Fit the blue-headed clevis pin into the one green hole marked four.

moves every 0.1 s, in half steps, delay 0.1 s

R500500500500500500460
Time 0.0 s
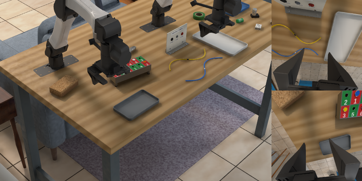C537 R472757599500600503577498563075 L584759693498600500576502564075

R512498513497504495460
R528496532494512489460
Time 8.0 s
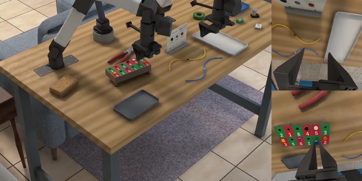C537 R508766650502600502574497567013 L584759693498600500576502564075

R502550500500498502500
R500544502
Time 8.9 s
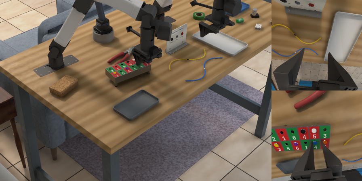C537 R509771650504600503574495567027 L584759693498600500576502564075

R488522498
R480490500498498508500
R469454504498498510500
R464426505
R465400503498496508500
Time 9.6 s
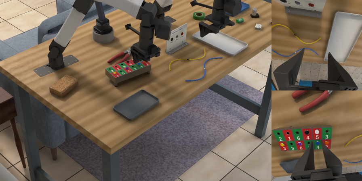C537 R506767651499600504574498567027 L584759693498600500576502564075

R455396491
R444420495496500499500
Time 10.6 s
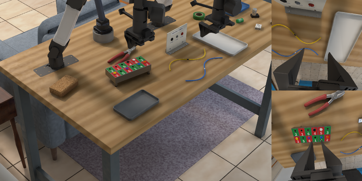C537 R500751651502600503575497567027 L584759693498600500576502564075

hold
hold
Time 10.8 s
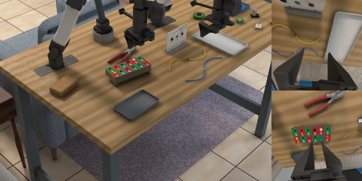C537 R500751651501600503574497567027 L584759693498600500576502564075

hold
hold
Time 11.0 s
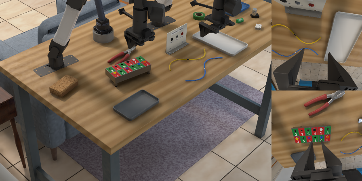C537 R500751651501600503574497567027 L584759693498600500576502564075

done
